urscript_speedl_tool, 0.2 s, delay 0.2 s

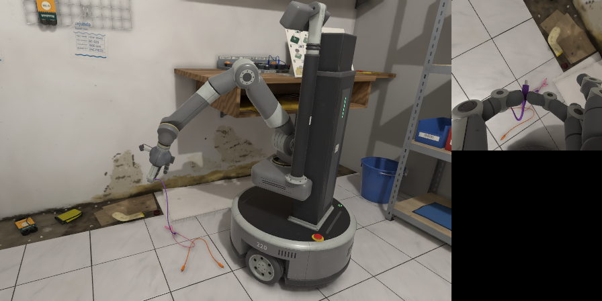R -325 587 1222, -33 93 15, 14 -11 98, 4, tips 0 -17 159, 30 95 176, 0 10 161, -30 95 176. Base. Camera 985, 1 34 94, 100 -3 0

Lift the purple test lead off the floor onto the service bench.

speedl(in_tool([0.003, -0.002, -0.017, 0.00, 0.00, 0.00]), a=5)
rq_move(255)
set_thumb([0.000, -0.020, 0.015])
set_index([0.000, -0.014, 0.005])
set_middle([0.000, 0.030, 0.025])
set_ring([0.000, -0.020, 0.005])
set_base([0.000, 0.000, 0.00])
